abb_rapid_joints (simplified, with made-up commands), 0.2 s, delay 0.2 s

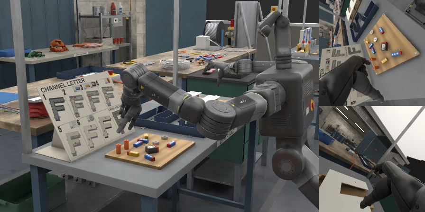R joints 68 87 -56 136 18 -70 80, 493 -394 159, 60 -22 -77, 72 -26 64, 96, tips 15 -12 123, 21 106 124, 4 106 125, -13 107 122, -28 104 102. L joints 87 82 -59 88 105 -85 -79, 467 496 123, 32 29 -90, -23 95 22, 72, tips 15 12 123, 15 -105 124, 6 -43 75, -10 -40 67, -22 -39 60. Torso joints 211. Base. Camera -293 1635 566, 46 -85 -25, -88 -48 1
T_ROB_R: MoveAbsJ [68.0,87.3,-55.8,135.8,18.5,-69.9,80.1], v10, fine, tool0;
T_ROB_R: g_MoveTo 96.0;
T_ROB_R: Set_thumb [15.0,-12.0,123.1];
T_ROB_R: Set_index [21.1,105.6,124.2];
T_ROB_R: Set_middle [4.0,106.3,125.3];
T_ROB_R: Set_ring [-12.5,106.7,121.6];
T_ROB_R: Set_little [-28.1,104.4,102.2];
T_ROB_L: MoveAbsJ [87.1,81.8,-59.2,87.5,105.4,-84.7,-78.8], v10, fine, tool0;
T_ROB_L: g_MoveTo 71.7;
T_ROB_L: Set_thumb [15.1,12.3,123.0];
T_ROB_L: Set_index [14.9,-105.4,123.6];
T_ROB_L: Set_middle [6.1,-43.3,74.7];
T_ROB_L: Set_ring [-9.7,-39.7,66.6];
T_ROB_L: Set_little [-21.5,-38.8,59.8];
Set_torso [211.0];
Set_base [0.0,0.0,0.0];

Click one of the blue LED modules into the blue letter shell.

T_ROB_R: MoveAbsJ [67.9,87.3,-56.0,135.7,18.3,-69.8,80.3], v10, fine, tool0;
T_ROB_R: Set_thumb [14.9,-12.0,123.1];
T_ROB_L: MoveAbsJ [87.8,78.2,-64.6,78.5,121.0,-98.3,-85.9], v200, fine, tool0;
T_ROB_L: Set_thumb [15.0,11.9,123.1];
T_ROB_L: Set_index [14.8,-105.7,124.2];
T_ROB_L: Set_middle [6.3,-44.0,75.2];
T_ROB_L: Set_ring [-9.7,-39.8,66.5];
T_ROB_L: Set_little [-21.2,-39.3,60.2];
